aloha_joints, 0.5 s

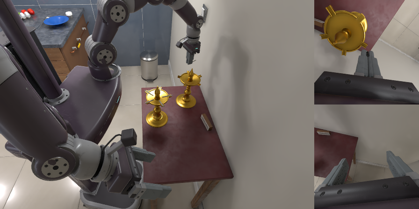R joints 30 -18 28 144 108 38 11, 366 -216 380, 74 24 -63, 51 -81 28, 94. L joints 40 29 33 70 0 47 -5, 422 487 255, 3 2 -100, -57 82 0, 5. Torso joints 805. Base. Camera 394 -364 795, -12 66 -74, 98 19 1
[0.692, 0.509, 0.568, 1.215, 0.009, 0.812, -0.095, 0.05, 0.527, -0.315, 0.491, 2.512, 1.884, 0.656, 0.196, 1.00, 0.805, 0.000, 0.000, 0.000]

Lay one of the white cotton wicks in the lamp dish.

[0.552, 0.673, 0.531, 1.095, 0.004, 0.833, 0.014, 0.00, 0.528, -0.316, 0.491, 2.514, 1.883, 0.657, 0.196, 1.00, 0.805, 0.000, 0.000, 0.000]
